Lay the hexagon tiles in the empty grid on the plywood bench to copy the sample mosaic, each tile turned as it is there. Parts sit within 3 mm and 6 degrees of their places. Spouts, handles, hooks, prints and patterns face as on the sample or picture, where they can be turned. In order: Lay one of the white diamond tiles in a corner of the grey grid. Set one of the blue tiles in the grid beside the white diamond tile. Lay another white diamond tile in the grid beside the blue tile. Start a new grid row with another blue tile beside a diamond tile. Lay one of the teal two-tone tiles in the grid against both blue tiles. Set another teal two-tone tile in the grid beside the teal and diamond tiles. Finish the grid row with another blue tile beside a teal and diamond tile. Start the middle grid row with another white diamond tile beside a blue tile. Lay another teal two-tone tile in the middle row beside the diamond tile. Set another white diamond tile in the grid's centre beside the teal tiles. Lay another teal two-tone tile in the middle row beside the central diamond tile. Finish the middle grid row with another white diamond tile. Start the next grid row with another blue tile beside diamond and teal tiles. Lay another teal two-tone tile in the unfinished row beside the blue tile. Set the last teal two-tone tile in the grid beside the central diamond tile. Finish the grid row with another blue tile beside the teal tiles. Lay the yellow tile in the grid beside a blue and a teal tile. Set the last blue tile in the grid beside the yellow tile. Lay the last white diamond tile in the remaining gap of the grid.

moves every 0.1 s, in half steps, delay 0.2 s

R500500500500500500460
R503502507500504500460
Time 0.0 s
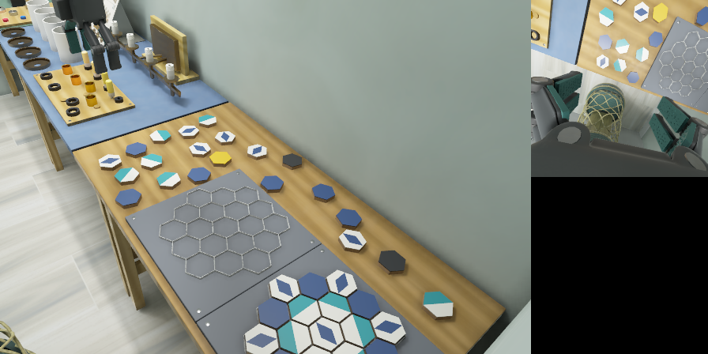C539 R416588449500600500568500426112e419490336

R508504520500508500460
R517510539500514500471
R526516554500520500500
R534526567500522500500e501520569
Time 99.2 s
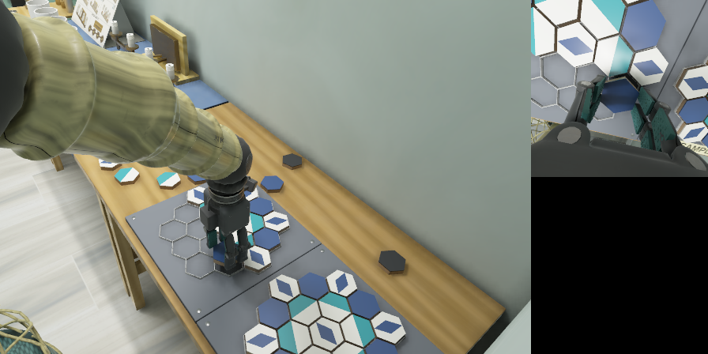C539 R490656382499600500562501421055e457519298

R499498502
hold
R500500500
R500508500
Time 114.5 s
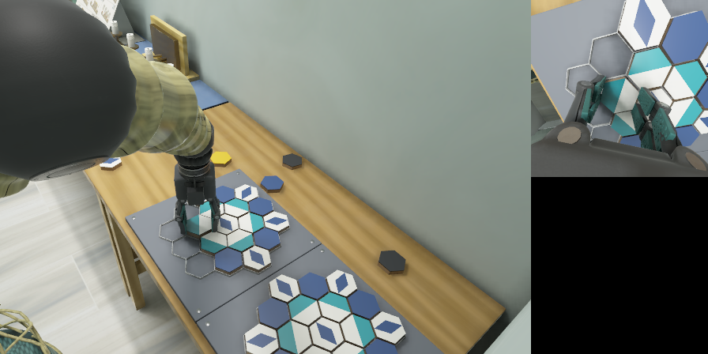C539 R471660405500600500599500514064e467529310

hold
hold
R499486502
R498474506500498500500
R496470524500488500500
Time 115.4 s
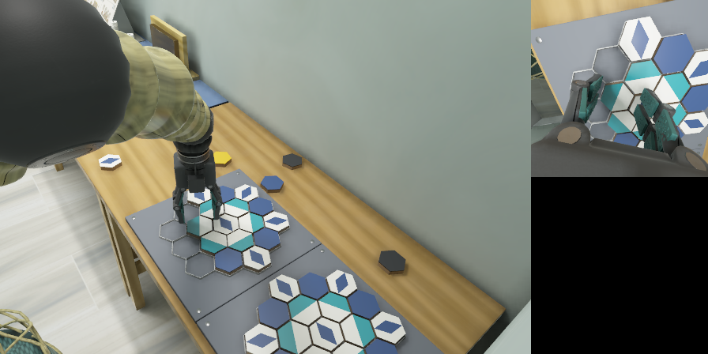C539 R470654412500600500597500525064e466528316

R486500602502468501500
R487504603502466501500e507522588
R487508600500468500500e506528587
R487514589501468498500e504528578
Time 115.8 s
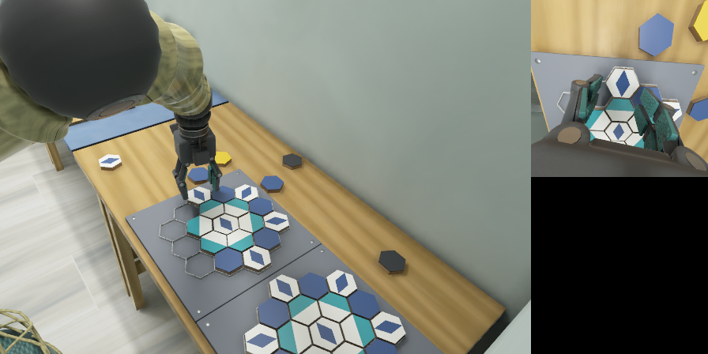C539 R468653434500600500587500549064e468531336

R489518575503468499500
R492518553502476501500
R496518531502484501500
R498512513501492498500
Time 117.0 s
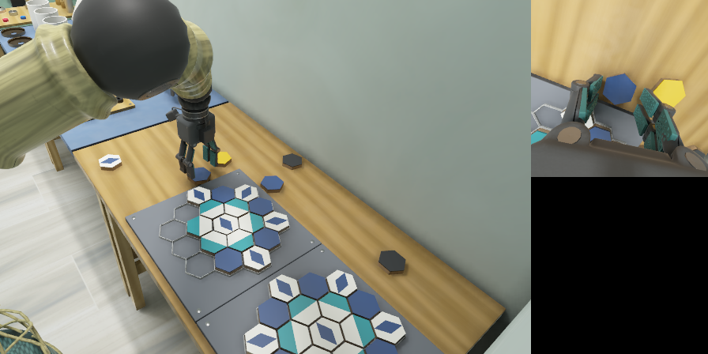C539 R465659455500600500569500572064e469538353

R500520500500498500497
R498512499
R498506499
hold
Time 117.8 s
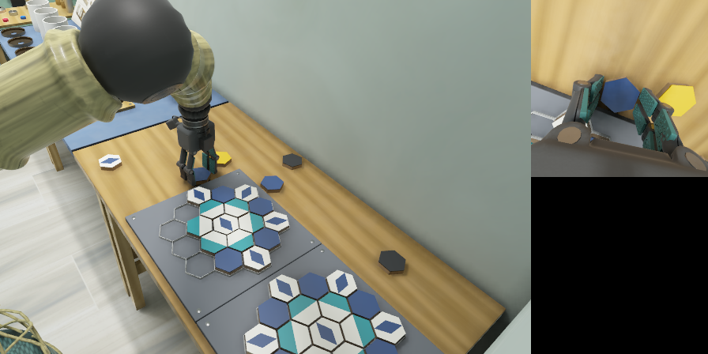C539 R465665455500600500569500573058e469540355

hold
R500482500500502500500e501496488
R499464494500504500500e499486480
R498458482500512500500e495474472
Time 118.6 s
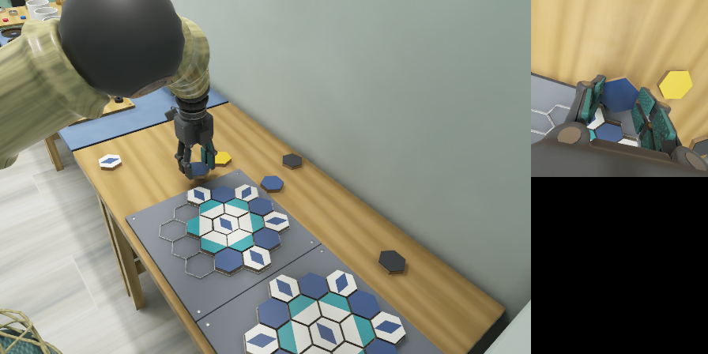C539 R465655448500600500579500561055e468534346

R495492423500532500500
R496496422499532502500
R496500422499532502500e492482438
R497506430498532499500e492486448
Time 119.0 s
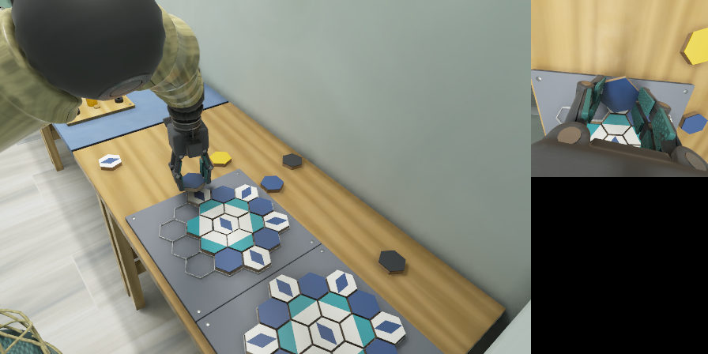C539 R464653431500600501592500540055e466527332

R495508443498532499500
R497510462497526501500
R500510476499516502500
R499508487500508500500
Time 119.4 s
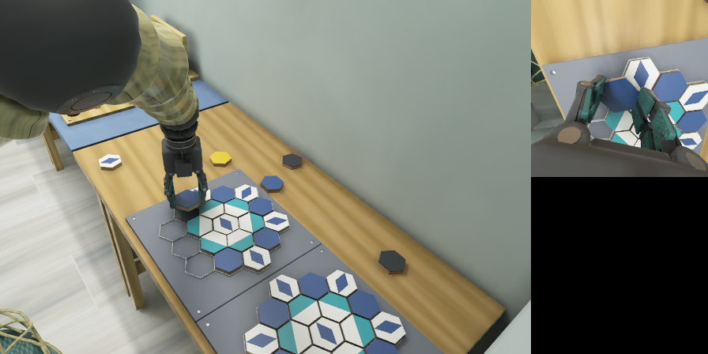C539 R463655418500600500598500517055e464524323

R498502496
hold
hold
R499508502
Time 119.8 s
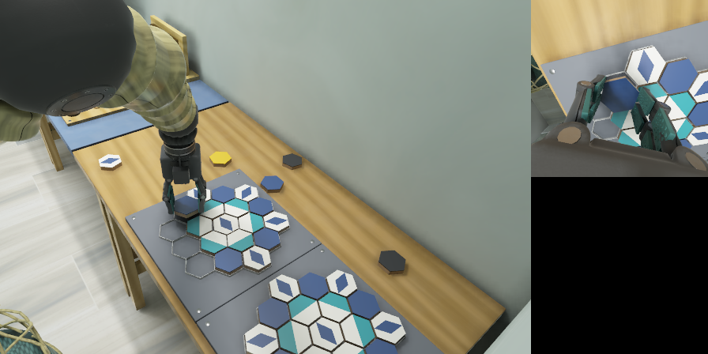C539 R463656417500600500599500514055e464524322

R497516501
R496518502
R499514502
R500508500
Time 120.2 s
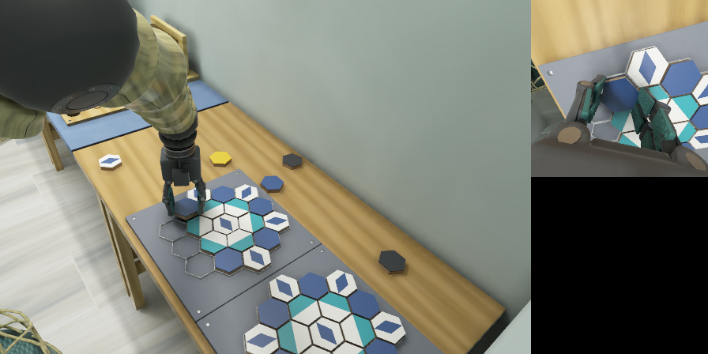C539 R462659417500600500599500514055e465525324

R500504500500500500509
hold
hold
hold
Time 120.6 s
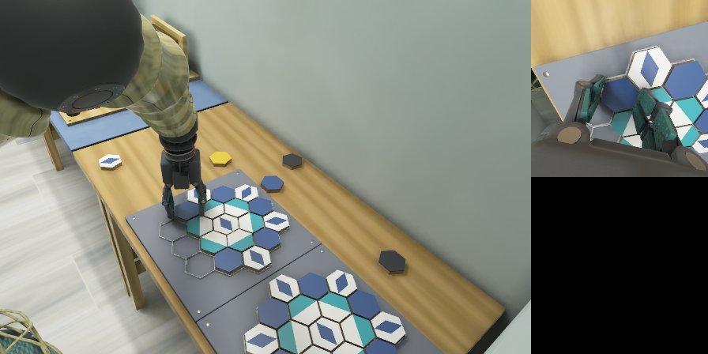C539 R462660417500600500599500514064e465525325

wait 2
R501486503e500500493
R500474507500502500500e496494492
R504472522500510500500e494490508
R509474540500518500500e492490529
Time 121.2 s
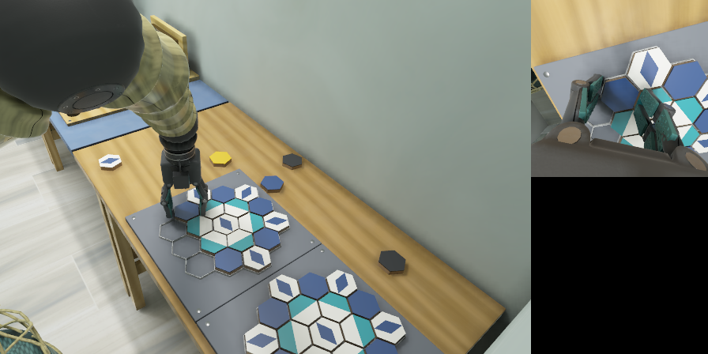C539 R463659417500600500599500514064e464525324

R516480562500524500500e494492551
R519488579500528500500e496500570
R521494590500530500500e495506581
R525498595500528500500e494512586
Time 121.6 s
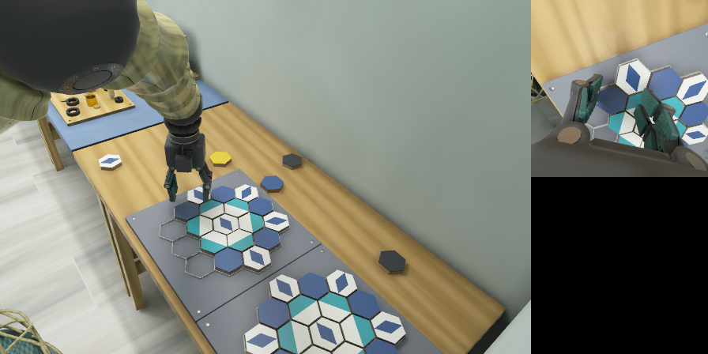C539 R465653428500600500600500499064e463523334

R525500597500528500500e494516586
R523502596501528498500e491518586
R523506596503528499500
R525508595503528499500
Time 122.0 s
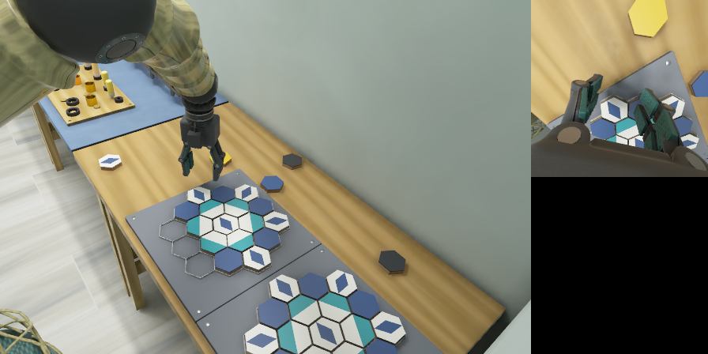C539 R471653449500600499597500476064e462527354

R523512584501528498500
R519516571501528498500
R512518550501522498500e495526545
R508518530503514499500e501522527
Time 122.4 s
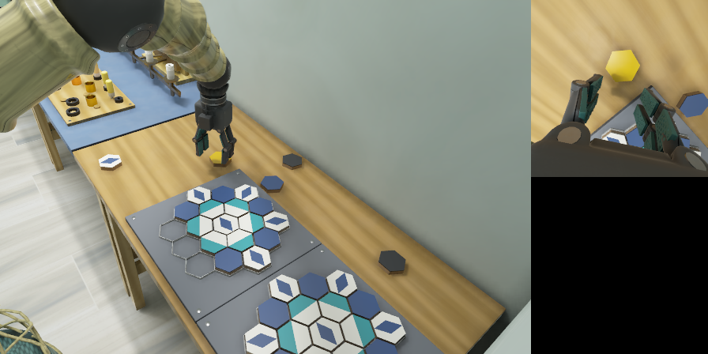C539 R476656468500600499590500456064e459532372

R505512513502508501500e501510513
Re501502503
hold
hold
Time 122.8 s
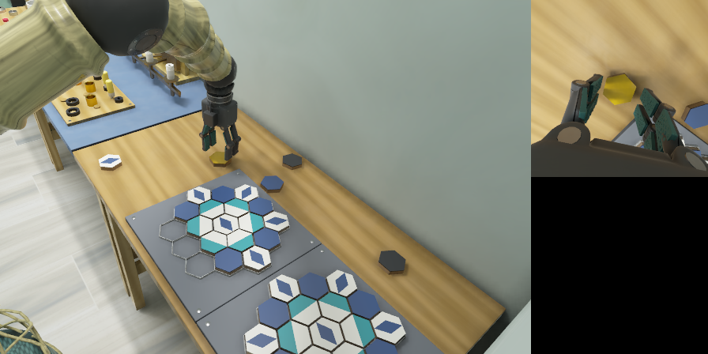C539 R478659474499600500585500447064e459536376

hold
hold
R500512500
R500522500501498498500
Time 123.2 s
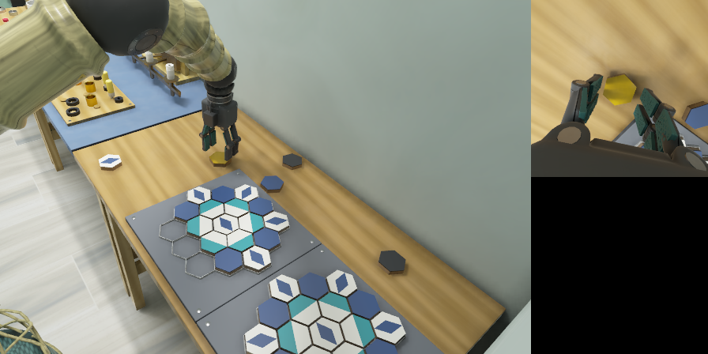C539 R478659474500600500585500448064e459536375

R500526500
R500518500500500500497
R498510499
R498506499
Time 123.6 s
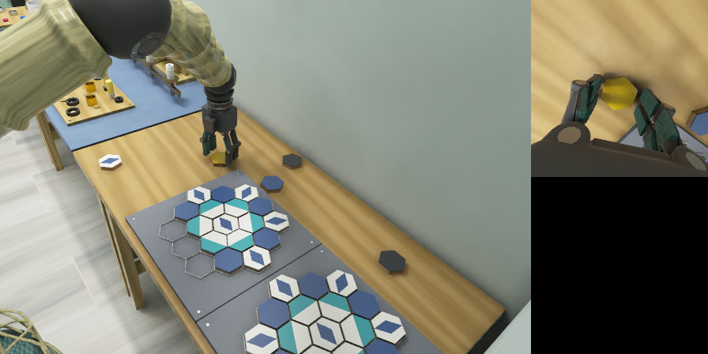C539 R478663474500600500586500448064e459538377

hold
hold
R500500500500500500492
hold
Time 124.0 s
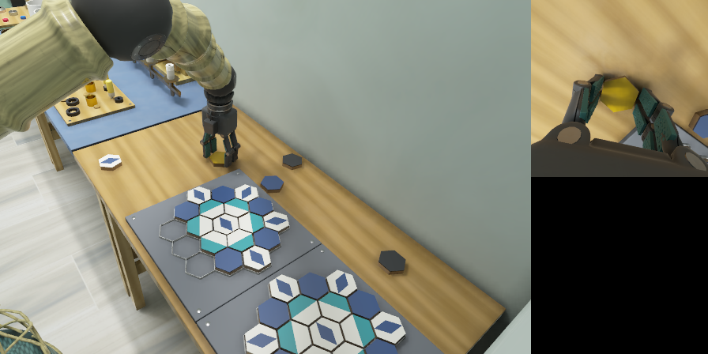C539 R478664474500600500585500448061e460538377

hold
hold
R498482499
R499464494e497482483
R499456477500504500500e499474470
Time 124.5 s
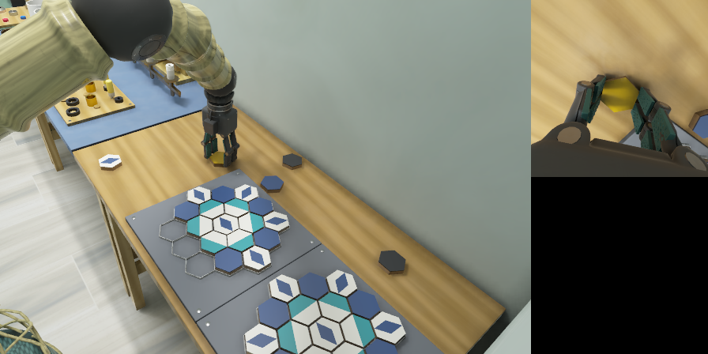C539 R478664474500600500585500448055e459537377

R498460457500508500500e500466458
R498470436500508500500e501462445
R498480418500508500500e502462433
R499488407500510500500e502464426
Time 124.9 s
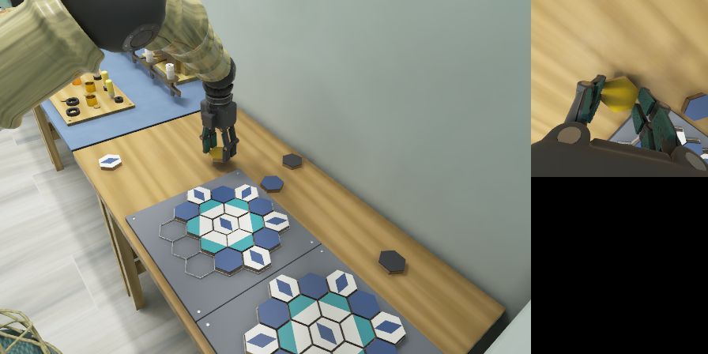C539 R478656467500600501583500445055e459530367

R498492401497510501500e502466423
R497496398497510501500
R497498398500510500500
R497498398500510500500
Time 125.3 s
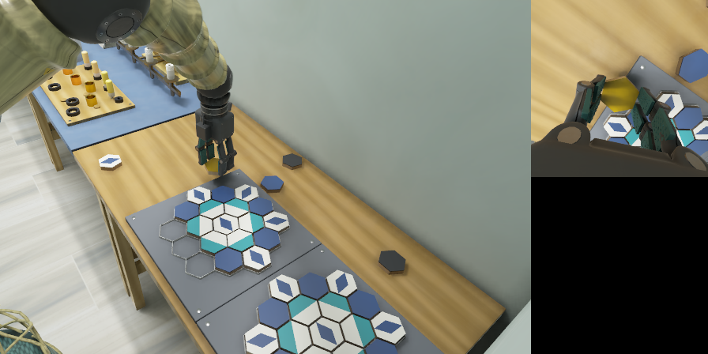C539 R477653446500600500579500439055e459522350

R496498397497510501500e497478420
R497498398497510501500
R498500397499510502500
R497498398499510502500
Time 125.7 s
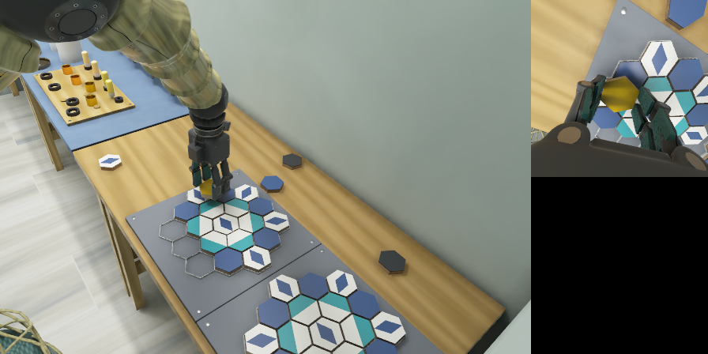C539 R476653424500600500574500433055e458516332

R497498398498510499500e485484419
R497500398498510499500e484488418
R498502401497510501500e483490423
R498506411497510501500e484492435
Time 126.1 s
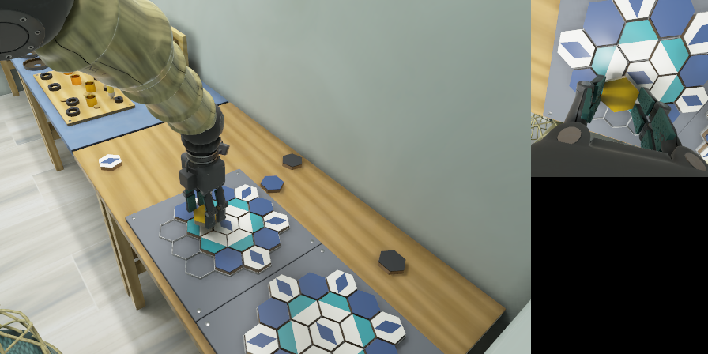C539 R475653401500600501569501427055e455513313

R500510427498508499500e485494448
R499510448498506499500e491498467
R500510468497506501500
R500506486
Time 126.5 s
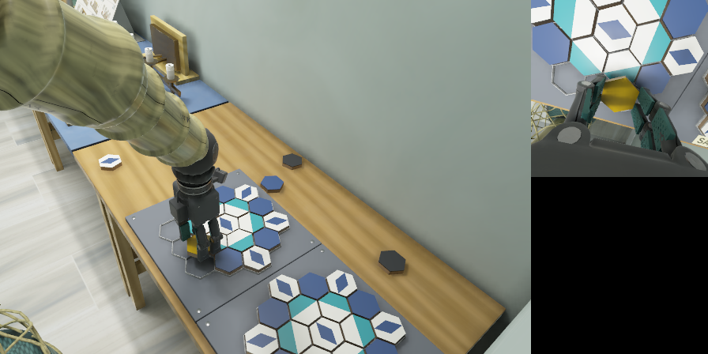C539 R475655383500600501564501423055e452512300

hold
hold
hold
R500508500
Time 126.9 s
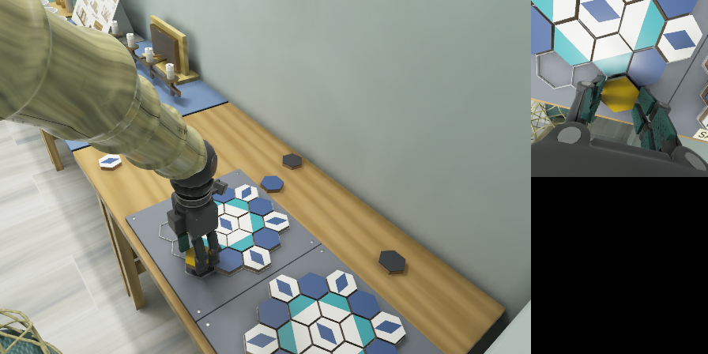C539 R475656380500600500562500422055e452512300

R500516500500502500500
R500518500
R499514502
R499510502
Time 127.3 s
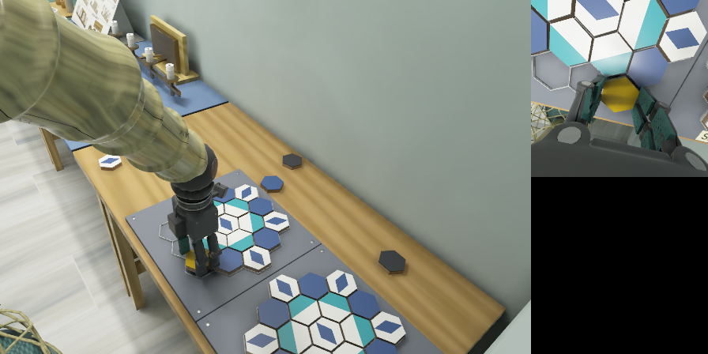C539 R475659380500600500561500421055e453512302

R499504502500500500509
R500502500
hold
hold
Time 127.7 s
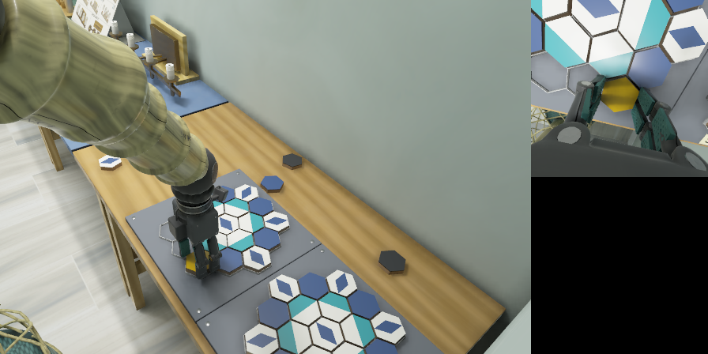C539 R475660380500600500561500421064e453513303

hold
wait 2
R499486502
R501474506500502500500
R508470520500506500500e494494498
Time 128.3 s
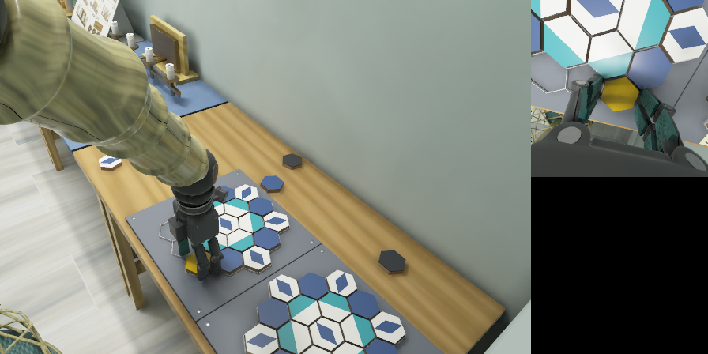C539 R475660380500600500561500421064e453512302

R518474537500510500500e501500516
R530482555500514500500e510502538
R538488568500516500500e515506556
R545492579500516500500e519512567
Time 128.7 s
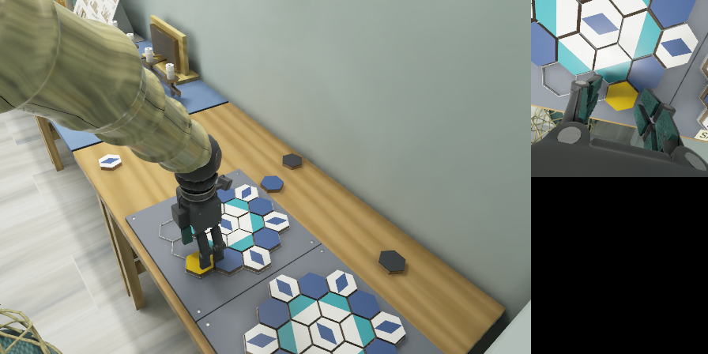C539 R478654386500600500557500418064e453512306

R546496585500516500500e520516572
R547500586501516498500e521520575
R547502586501516498500e519522574
R546502585501516498500e517524575
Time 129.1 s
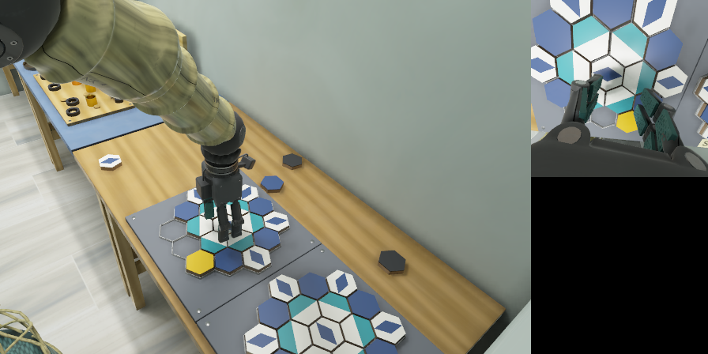C539 R488653403500600499546500411064e458515322

R547502586503516499500e515526573
R547502586503516499500e513530572
R547502586501516498500e512532574
R546504585501516498500e510536573
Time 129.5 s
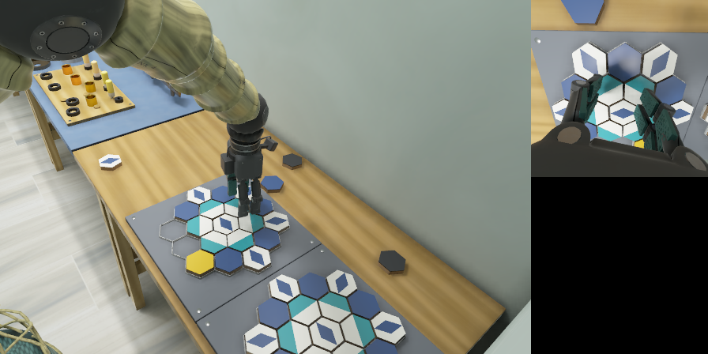C539 R499654422500600500534500406064e461521339

R546506585501516498500e510540573
R541512574501518498500
R536516561501516498500
R525518541501512498500
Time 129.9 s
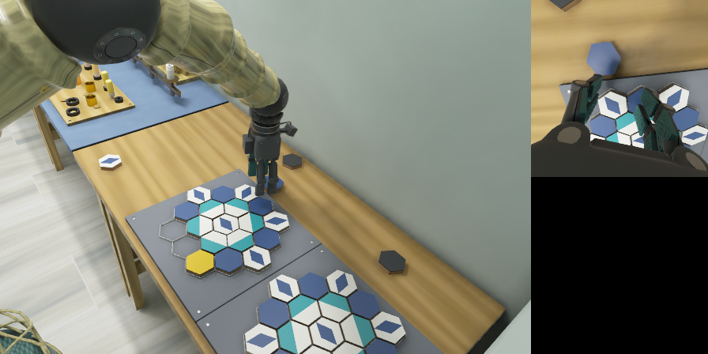C539 R509655441500600500522500403064e463530355

R516516526501508498500
R506510512
hold
hold
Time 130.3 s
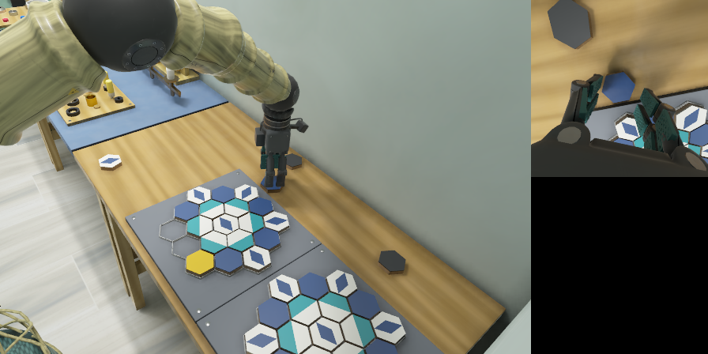C539 R514659449500600500514500401064e464535363

hold
R501504498500500500460
R503510499500500500460
R503516499500500500460
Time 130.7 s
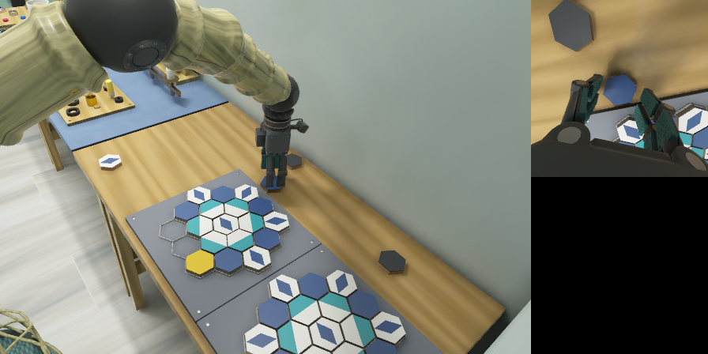C539 R514659450500600500514500401064e464535363

R500516500
R499512502
R499508502
R500504500500500500460
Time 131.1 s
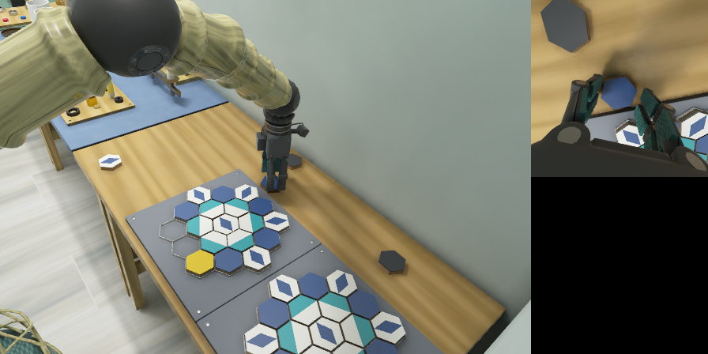C539 R515662449500600500514500401064e465537364

R500502500500500500476
R501502503
R503500507
R504500512
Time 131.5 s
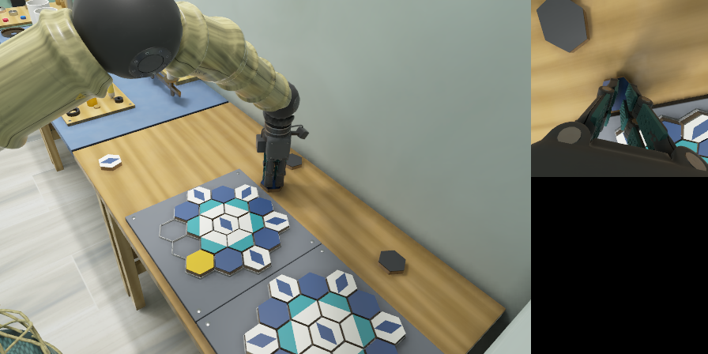C539 R515663449500600500514500401014e465537364

R504502515
R503500514
R503500509
R502494504
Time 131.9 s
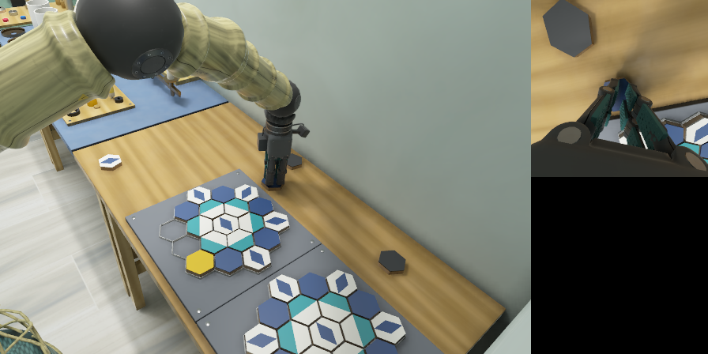C539 R516663452500600500514500401014e465539367

R500488500500500500540
R500476500500500500540e501492488
R499470502500500500540
R500480500500500500538
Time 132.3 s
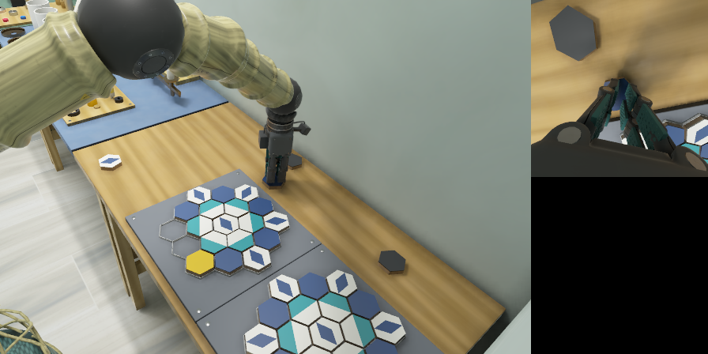C539 R516662453500600500514500401018e465538366

hold
hold
hold
hold
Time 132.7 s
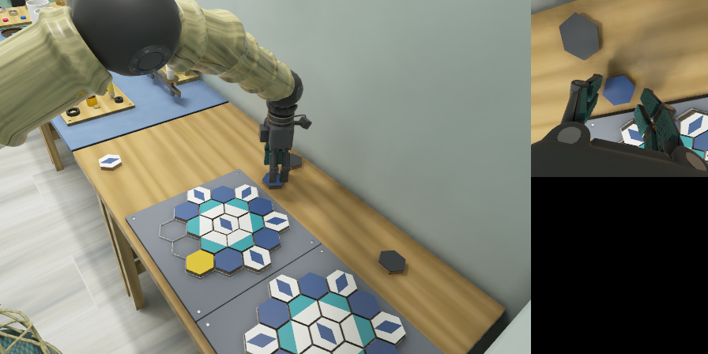C539 R516658453500600500514500401064e464537365

hold
R494512501500502500500
R494526501
R497528501500502500500
R500520500501502498497
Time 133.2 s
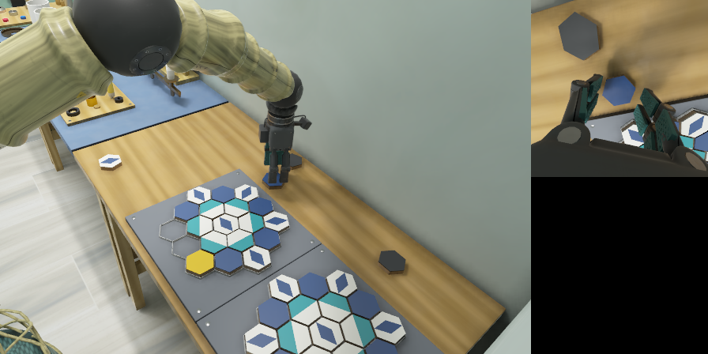C539 R516660453500600500513500401064e465538366

R500510500
R497504501500500500500
R499502502
hold
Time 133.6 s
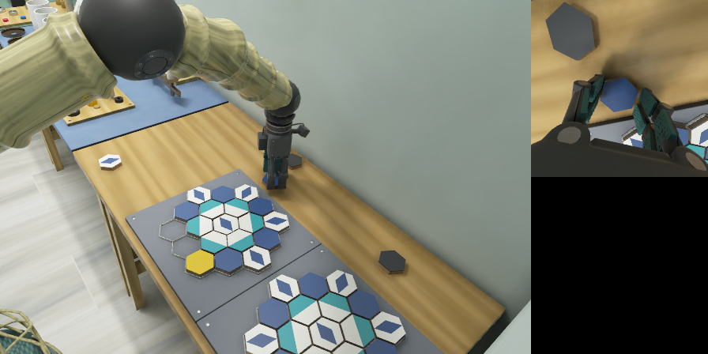C539 R516664453500600500513500401061e465539367

hold
R498498499500500500492
hold
hold
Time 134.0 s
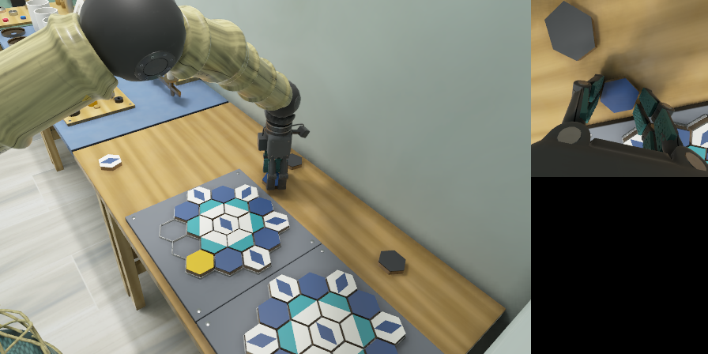C539 R516664453500600500513500401061e465540367

hold
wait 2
R498482499
R495464497500498500500
R484456484500494500500
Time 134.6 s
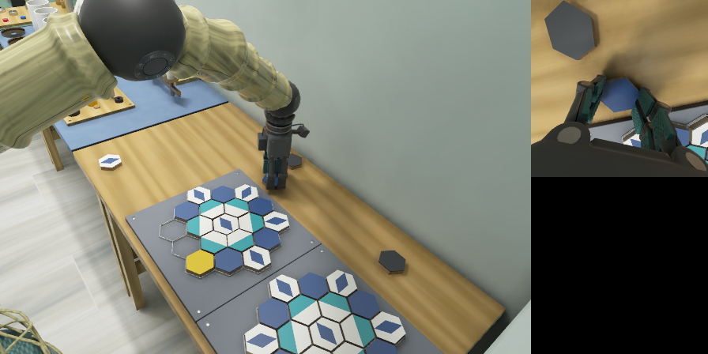C539 R516664453500600500513500401055e465539367

R473460469500488500500e495464458
R462470452500484500500e495460443
R452480440500484500500e492456438
R443488431500484500500e488456436
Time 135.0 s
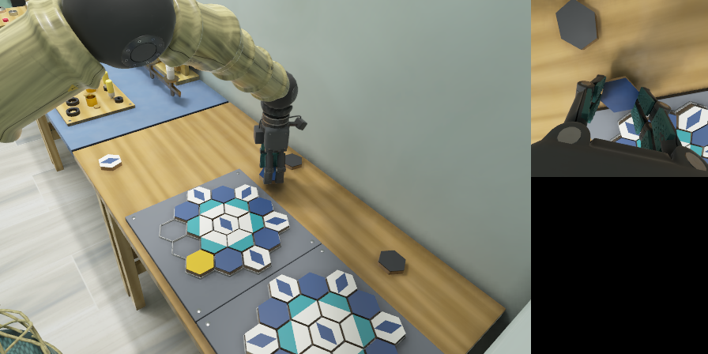C539 R511656448500600500519500402055e463530358

R439492426499484502500e487458435
R440496425499484502500e488462436
R440498425499484502500e487466438
R439500424497484501500e484468438
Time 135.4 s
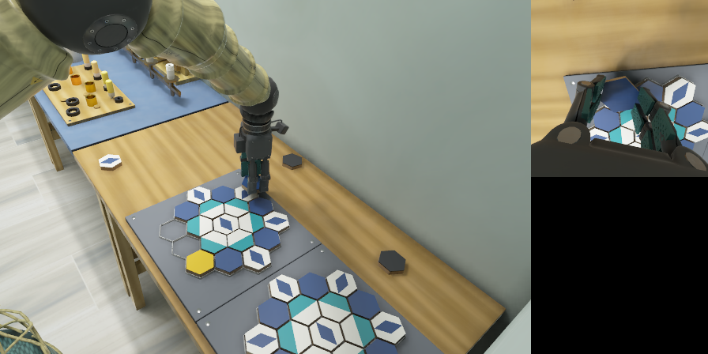C539 R499653433500600501531500405055e460521343

R437498425498482499500e484470438
R440498425500482500500
R440498425499484502500
R439500424497484501500e479476442
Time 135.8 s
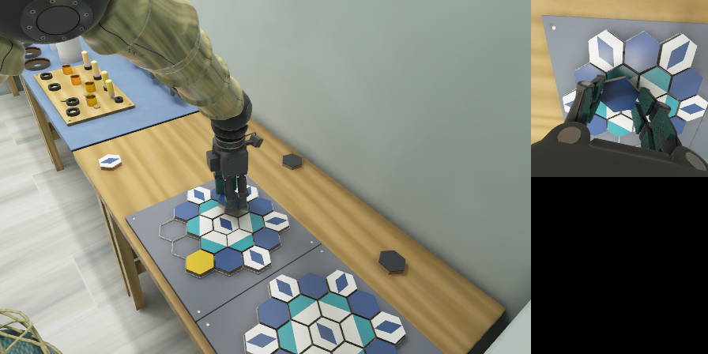C539 R485653416501600501544500410055e456513329

R439502426497484501500
R448506435499484502500
R457510446499484502500
R470512462497486501500e495498475
